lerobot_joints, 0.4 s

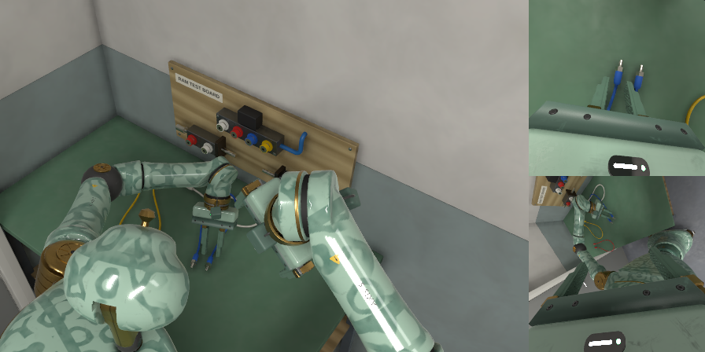R joints 146 29 -66 96 -82 111 -127, 329 -29 1326, 12 52 -85, 4 -86 -52, 110. L joints 77 59 -79 81 -112 114 -157, 457 344 809, -39 -33 -86, -65 76 0, 28. Torso joints 246. Base. Camera 8 -418 1943, 45 55 -70, 79 -61 2
{"right_j1.pos": 145.5, "right_j2.pos": 28.8, "right_j3.pos": -66.3, "right_j4.pos": 95.9, "right_j5.pos": -82.1, "right_j6.pos": 110.8, "right_j7.pos": -126.9, "right_grip.pos": 100, "left_j1.pos": 77.3, "left_j2.pos": 58.5, "left_j3.pos": -78.6, "left_j4.pos": 81.1, "left_j5.pos": -111.9, "left_j6.pos": 114.1, "left_j7.pos": -157.0, "left_grip.pos": 26, "t1.pos": 246.3, "forward.pos": 0.0, "left.pos": 0.0, "turn_left.pos": 0.0}

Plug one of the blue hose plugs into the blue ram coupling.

{"right_j1.pos": 145.5, "right_j2.pos": 28.8, "right_j3.pos": -66.3, "right_j4.pos": 95.8, "right_j5.pos": -82.1, "right_j6.pos": 110.8, "right_j7.pos": -127.0, "right_grip.pos": 100, "left_j1.pos": 73.4, "left_j2.pos": 59.0, "left_j3.pos": -77.6, "left_j4.pos": 83.6, "left_j5.pos": -110.9, "left_j6.pos": 109.7, "left_j7.pos": -153.5, "left_grip.pos": 26, "t1.pos": 246.2, "forward.pos": 0.0, "left.pos": -0.1, "turn_left.pos": 0.0}
